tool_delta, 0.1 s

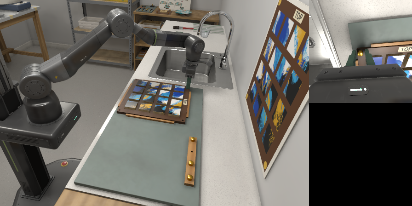R 211 598 1023, -1 100 0, -20 0 -98, 27. Base. Camera 642, 3 58 82, 100 -5 0

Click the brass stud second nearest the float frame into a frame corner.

R500500487500500500500 B500500500
